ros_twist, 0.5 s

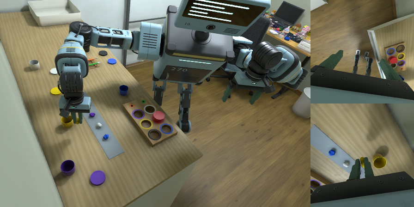R 490 -531 86, 0 0 -100, 5 -100 0, 13. L 486 112 282, 0 0 -100, 0 -100 0, 110. Base. Camera 1061 -338 791, -70 14 -70, 4 99 16

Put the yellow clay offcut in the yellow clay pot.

right_twist: {linear: {x: -0.059, y: -0.108, z: 0.000}, angular: {x: 0.00, y: 0.00, z: 0.00}}
right_gripper: {position: 0.010}
left_twist: {linear: {x: 0.000, y: 0.000, z: 0.000}, angular: {x: 0.00, y: 0.00, z: 0.00}}
left_gripper: {position: 0.110}
cmd_vel: {linear: {x: 0.000, y: 0.000}, angular: {z: 0.000}}
